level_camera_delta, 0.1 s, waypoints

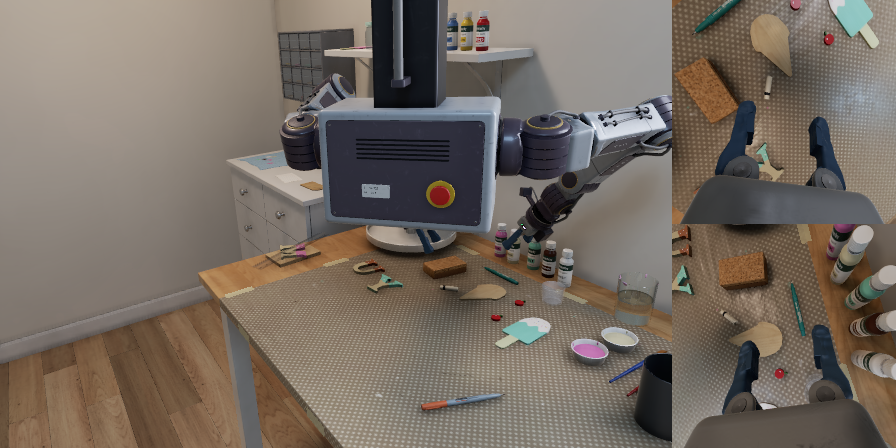R 442 549 1228, -29 80 52, 87 0 49, 60. L 220 546 1234, 43 88 -19, -40 0 -92, 60. Base. Camera 694, -2 36 93, 100 5 0

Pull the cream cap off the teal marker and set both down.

done
